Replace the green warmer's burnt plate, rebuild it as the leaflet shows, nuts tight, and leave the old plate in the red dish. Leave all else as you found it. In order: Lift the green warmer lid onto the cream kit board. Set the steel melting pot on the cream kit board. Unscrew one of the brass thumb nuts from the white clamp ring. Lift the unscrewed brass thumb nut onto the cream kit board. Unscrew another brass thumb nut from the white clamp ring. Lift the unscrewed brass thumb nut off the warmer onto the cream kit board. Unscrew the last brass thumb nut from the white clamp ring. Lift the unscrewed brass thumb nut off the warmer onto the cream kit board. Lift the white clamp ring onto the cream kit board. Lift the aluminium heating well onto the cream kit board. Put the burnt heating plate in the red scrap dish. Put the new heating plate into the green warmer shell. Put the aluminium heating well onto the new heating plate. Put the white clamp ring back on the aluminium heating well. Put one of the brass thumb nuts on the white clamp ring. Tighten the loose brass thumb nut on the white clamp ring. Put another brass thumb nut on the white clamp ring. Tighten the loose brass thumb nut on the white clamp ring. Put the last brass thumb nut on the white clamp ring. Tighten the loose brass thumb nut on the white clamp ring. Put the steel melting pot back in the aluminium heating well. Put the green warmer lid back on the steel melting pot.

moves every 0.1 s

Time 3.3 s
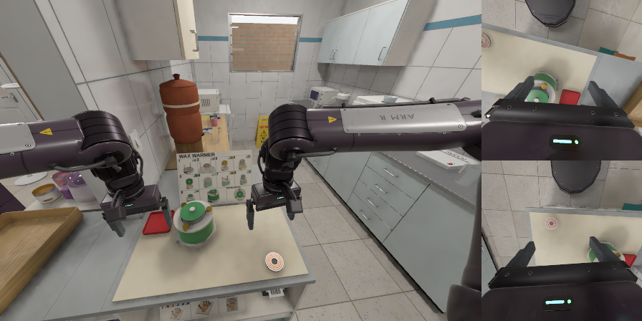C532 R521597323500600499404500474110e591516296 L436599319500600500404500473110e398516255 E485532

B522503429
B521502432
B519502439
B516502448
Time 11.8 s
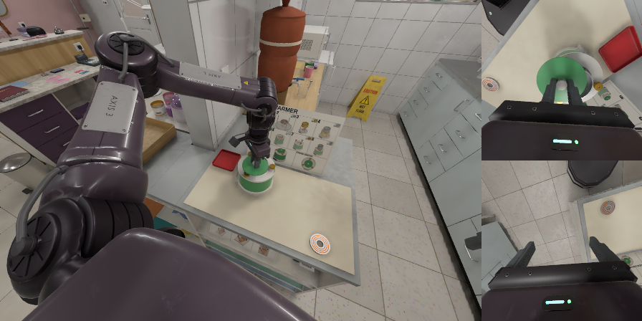C548 R629590266500600500416500555110e615515193 L514623355500600501462499593022e445527334 E534548

L484517446499533500500e489503499
L486530453499529501500
L488540460499524500500e501523507
L491548469499519500500e502534510
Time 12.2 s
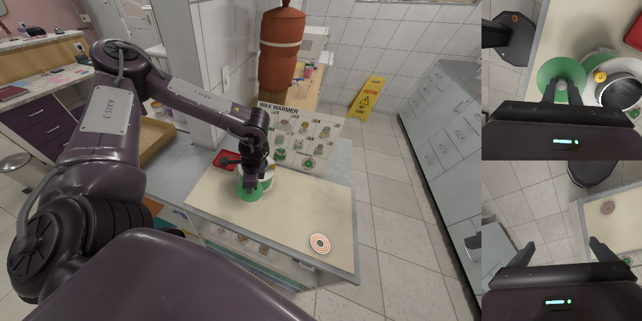C548 R630591266500600500416500555110e615514194 L507635331499600500512500599022e442532335 E534548

L493551478500514500500e507538509
L495549485500509499500e508539506
L497544491500505499500e506535504
L498534496
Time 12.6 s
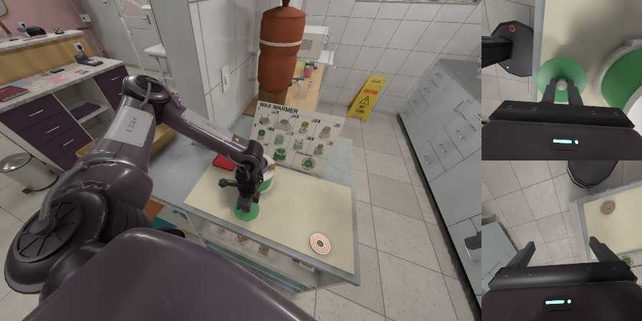C548 R629591266500600500416500555110e615514193 L505657324500600499528501596022e444548338 E534548

L498525498
L499517499
L499510499501500500523
L499504500
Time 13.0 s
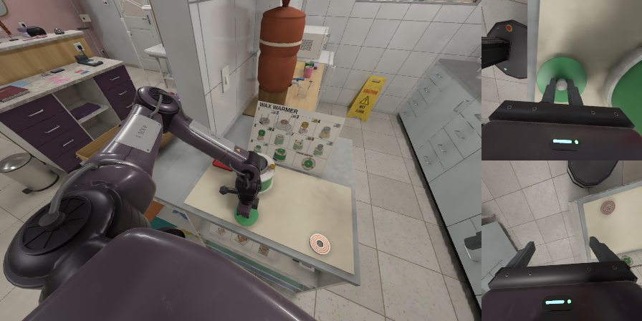C548 R629591266500600500416500555110e615515193 L505666324500600500528500596022e447553338 E534548

hold
hold
hold
hold
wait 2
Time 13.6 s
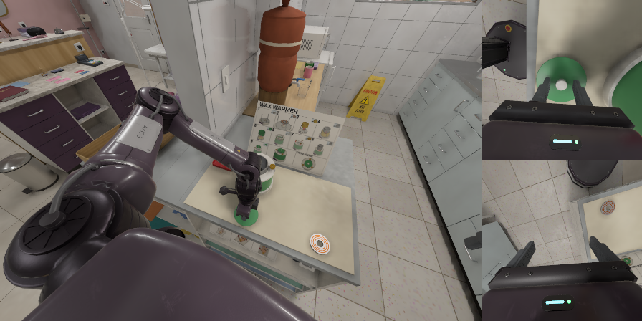C548 R629591266500600500416500555110e615515193 L505666324500600500528500596045e447554338 E534548

L499491499
L499482499
L500474499
L499470499
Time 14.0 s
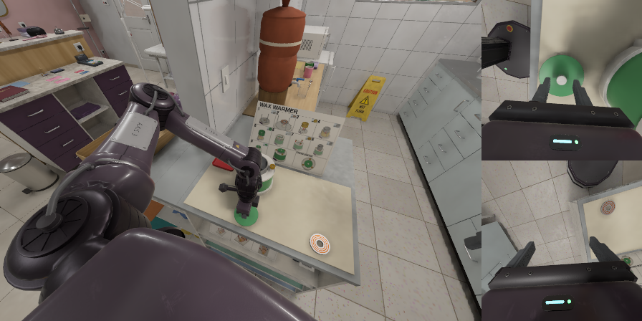C548 R629591266500600500416500555110e615515193 L505659324500600501528500596045e444550338 E534548

L499469500
L499469500e495484498
L499468500e494482498
L499468499e495484497
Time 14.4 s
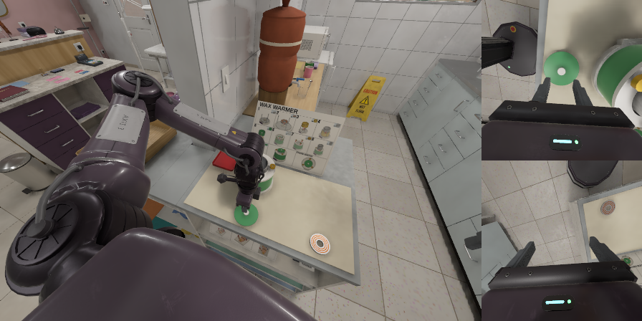C548 R629591266500600500416500555110e615515193 L505645324500600501528499596045e440543337 E534548

L499469499e494486497
L499470500499500500540e493489497
L501473505499503500540e497488497
L503478513500508500540
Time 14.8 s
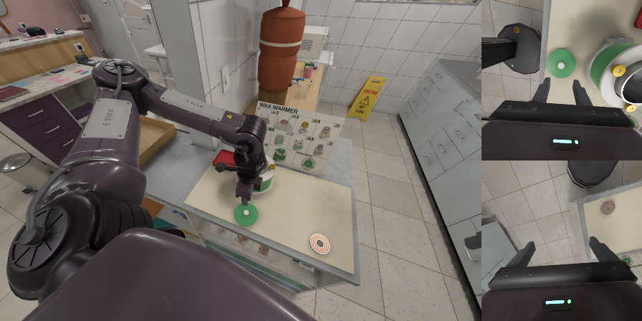C548 R629591266500600500416500555110e615514194 L506632325500600500530500595049e437537335 E534548

L507482526500517500540
L511485539500525500540
L513489548500529500532
L513492552500532500500e521491502
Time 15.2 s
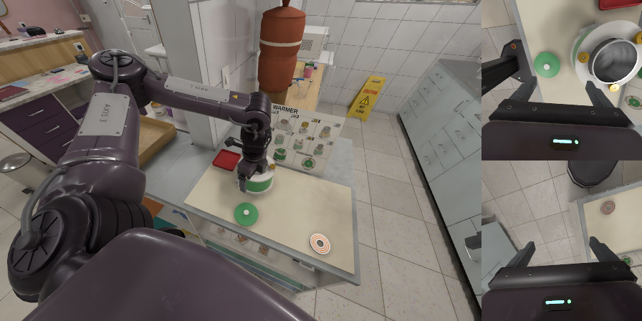C548 R630590266500600500416500555110e615514194 L510625341500600500560500580106e440534335 E534548

L513495551501532500500e525491502
L513498547501530500500e528494502
L510504538501525500500e526499502
L507508529501519499500e522502502
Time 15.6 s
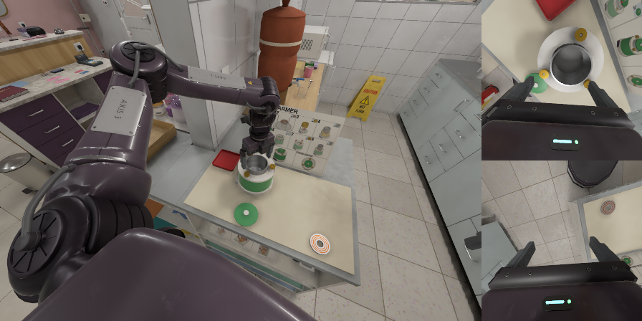C548 R629591266500600500416500555110e615514193 L516625362500600499589501546110e450531336 E534548

L503509518501512500500
L501508508501506500500
L500505502
hold
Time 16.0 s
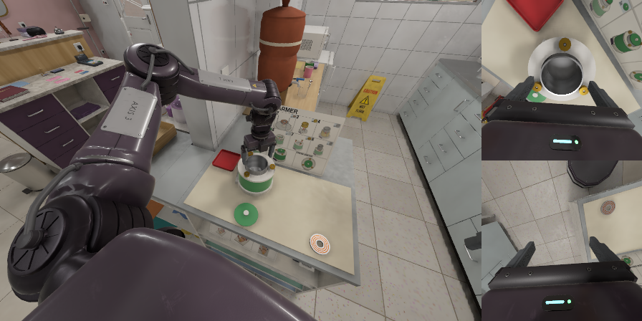C548 R629591266500600500416500555110e615515193 L517629367500600500594500535110e454532336 E534548

L499500499
hold
hold
hold
L499508499
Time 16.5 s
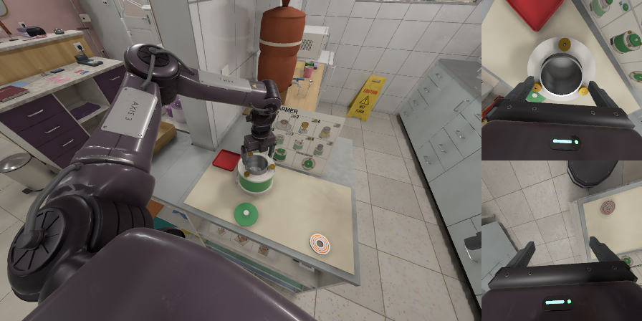C548 R629591266500600500416500555110e615515193 L517629367500600500594500535110e454532336 E534548

L498516499
L498517499
L499514499
L499511499
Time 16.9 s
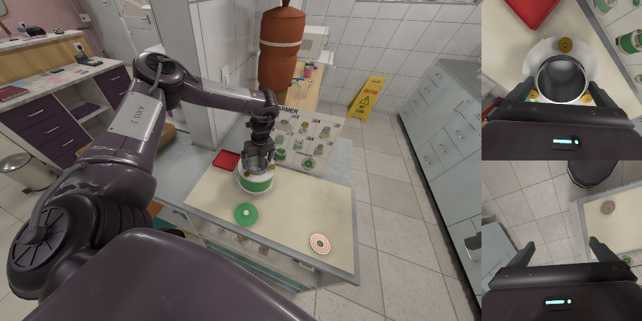C548 R629591266500600500416500555110e615515193 L517637367500600500594500535110e456536337 E534548

L499508499
L499504499
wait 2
L498499499500500500481
hold
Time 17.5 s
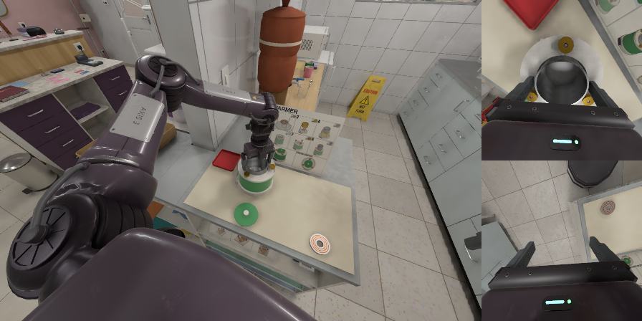C548 R629591266500600500416500555110e615515193 L517638367500600500594500535110e456537337 E534548

hold
L499500500
hold
hold
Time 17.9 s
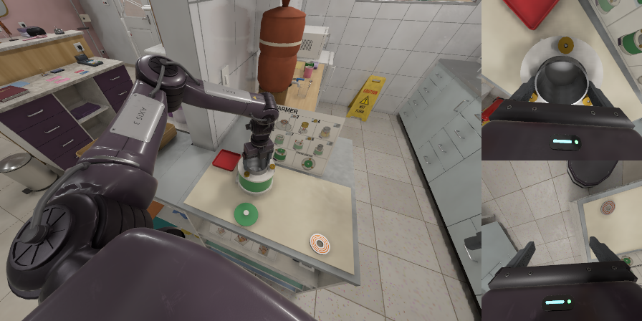C548 R629591266500600500416500555110e615515193 L517638367499600500594500535098e456537337 E534548

hold
hold
L499490499500500499504
L499480499
L499472499
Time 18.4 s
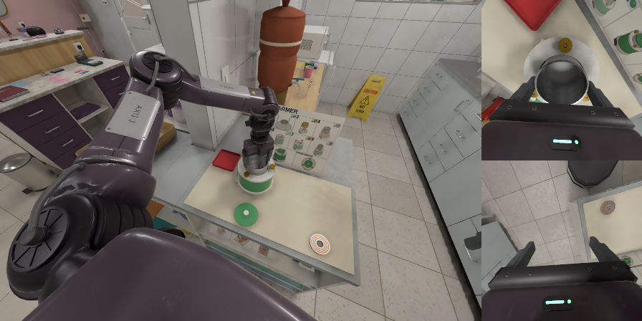C548 R629591266500600500416500555110e615515193 L517633367500600500594500535098e454535337 E534548

L499467498
L499465499
L499466499
L502469499500502500500e506484495
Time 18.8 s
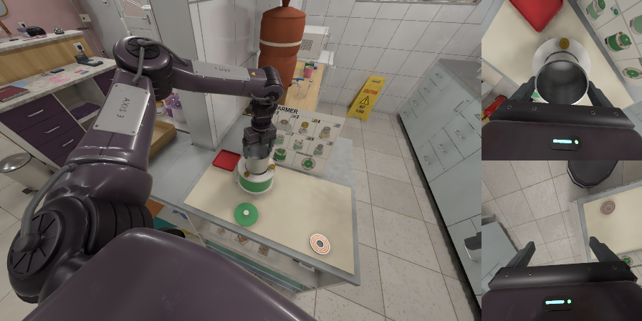C548 R629591266500600500416500555110e615515193 L517618367500600500594499535098e452529335 E534548

L506471498500507500500
L518472495500519500500
L532473492500532500500
L543480490500541501500
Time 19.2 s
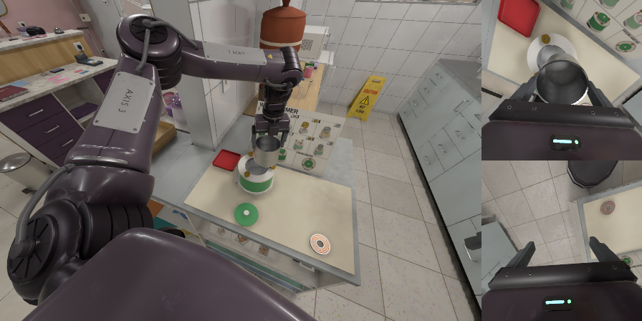C548 R629590266500600500416500555110e615514193 L528607365500600500600500499098e460522332 E534548

L548490489500545500500
L548506488500546499500e550499487
L544520490501544499500
L536534492501537499500
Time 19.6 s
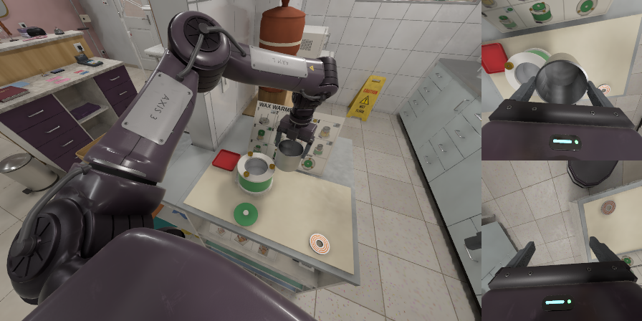C548 R629591266500600500416500555110e614514193 L549612361500600500577500436098e481521327 E534548

L527546493500529499500e535535498
L518554495500521499500e527544502
L511557497501513500500e521546501
L505553498501508500500e517542499
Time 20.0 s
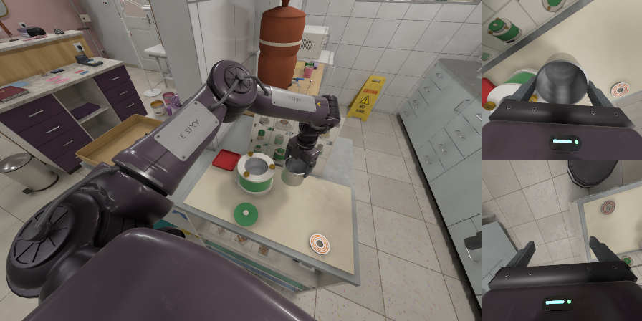C548 R629591266500600500416500555110e614514193 L557635359499600500555500417098e493537327 E534548

L501546498500504499500e512535498
L499535499500501499500e509528498
L497525499e507524497
L497516499
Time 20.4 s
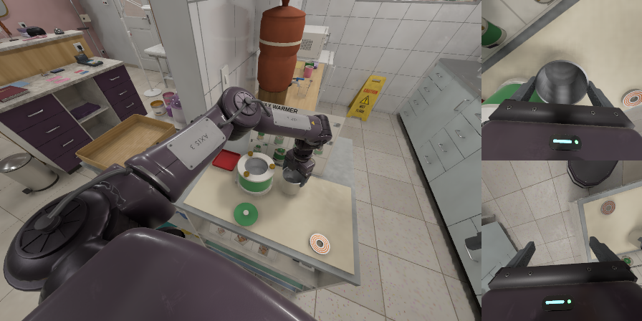C548 R629590266500600500416500555110e614515193 L558650359500600500553500415098e495549327 E534548

L498510500500500500512
L497505500
hold
L497500499
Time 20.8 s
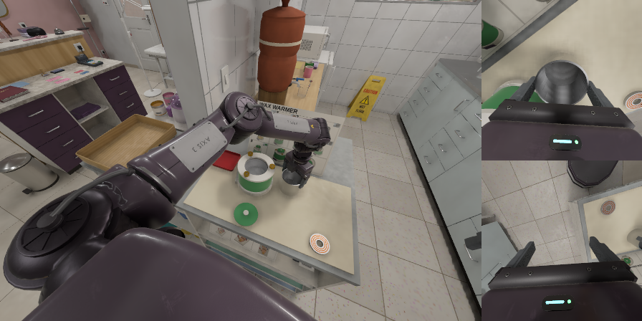C548 R629591266500600500416500555110e614514193 L558652359500600500553500415105e496551326 E534548

hold
hold
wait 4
L497499499
hold
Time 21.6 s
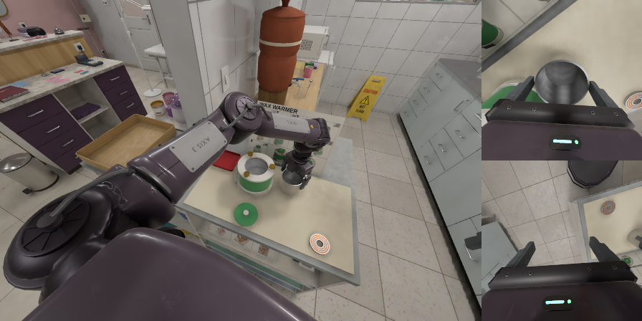C548 R629590266500600500416500555110e614514193 L558652359500600500553500415110e496551326 E534548

hold
hold
L498491499
L498481499
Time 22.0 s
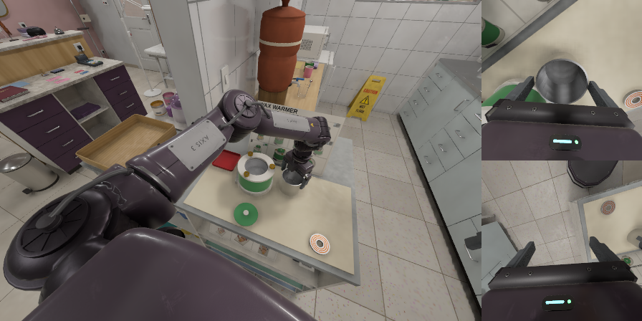C548 R629591266500600500416500555110e614514193 L558651359500600500553500415110e496550327 E534548

L498473500
L497470499500500500460
L495467500500502500460
L492465502500505500460
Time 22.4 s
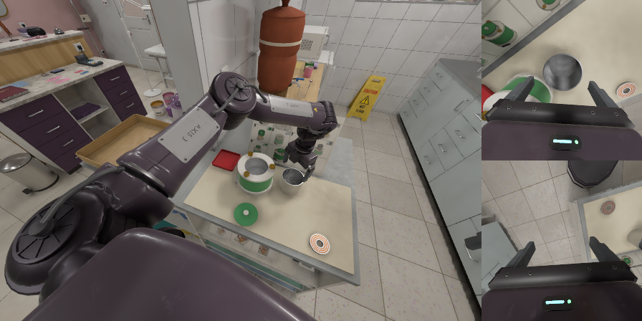C548 R629590266500600500416500555110e614514193 L557636359500600500551500414110e493542328 E534548

L480467509500513500500
L468470516500522500500
L458477521499529500460
L451484524499533500460
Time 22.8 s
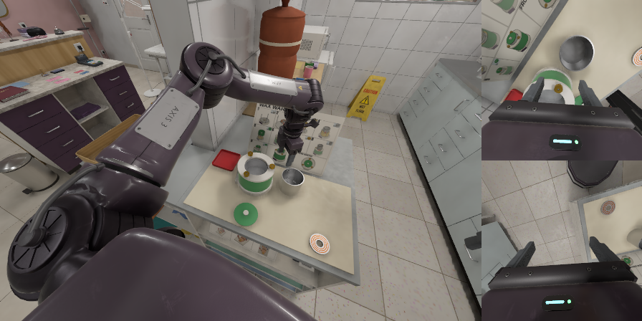C548 R629590266500600500416500555110e614514193 L542624367500600500517500401062e481531331 E534548

L449492525500536500466e466493509
L450497525500537500500e467504510
L451503524500535500500e471509509
L455507523500533500500e476508506
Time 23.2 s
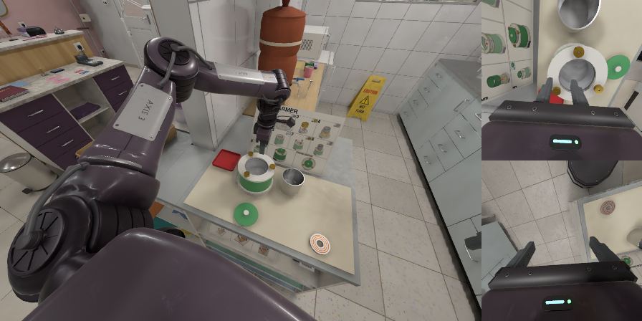C548 R629590266500600500416500555110e615514193 L521624378501600500463500407036e465530335 E534548

L463511518500527501500e484508504
L472513513500520501500e491512504
L484512507500512500500
L492510503500505500500
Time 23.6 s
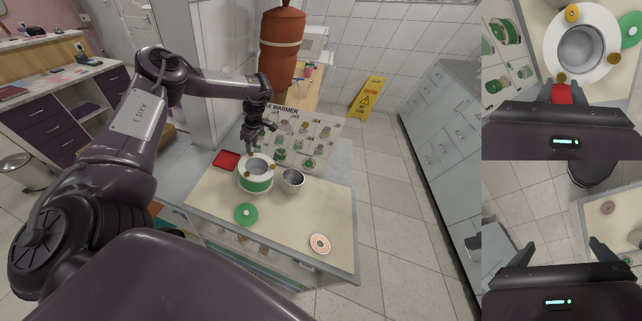C548 R629591266500600500416500555110e615515193 L511630383500600500440500420036e458533336 E534548

L496505500501502500500
L499501499
L500499499500500500500
hold
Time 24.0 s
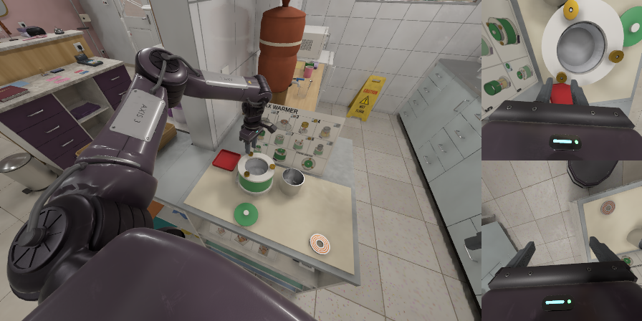C548 R629591266500600500416500555110e615515193 L511631383500600500439500421036e457534336 E534548

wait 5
L500499499
hold
hold
hold
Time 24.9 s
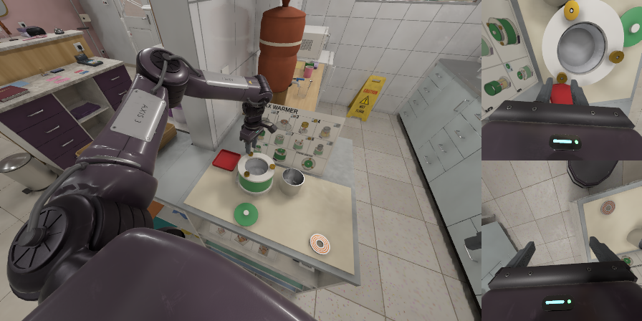C548 R629591266500600500416500555110e615515193 L511631383500600500439500420036e458534336 E534548

L499506499
L499512499
L498513499
L499511499
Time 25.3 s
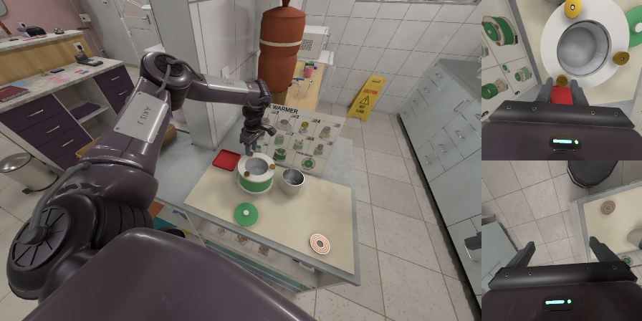C548 R629591266500600500416500555110e615515193 L511635384500600500439500420036e459536337 E534548

L499509499
L499506498
L499503498
L499501499
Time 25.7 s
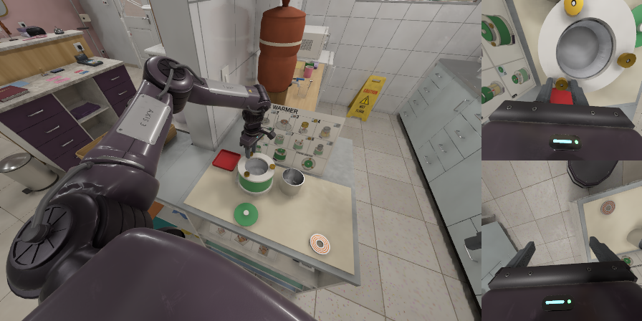C548 R629591266500600500416500555110e615515193 L511638383500600500439500420036e459538337 E534548

hold
L499499499500500500477
hold
hold
hold
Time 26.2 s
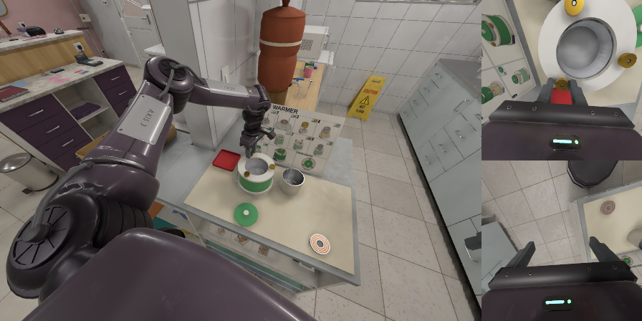C548 R629591266500600500416500555110e615515193 L511638383500600500439500420033e459538337 E534548

hold
hold
hold
hold
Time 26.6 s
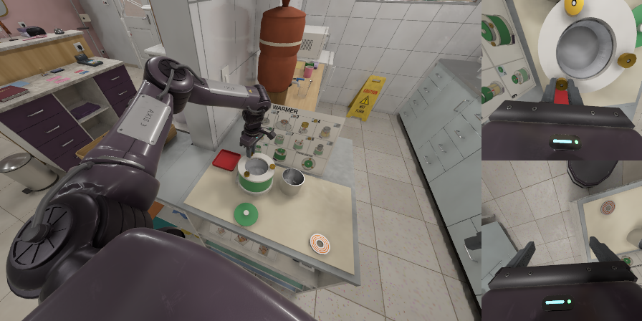C548 R629591266500600500416500555110e615515193 L511638383500600500440500420022e459538337 E534548

L499500499500484500500
L499500499500467500500
L499499499500455500500
L499499499500447500500
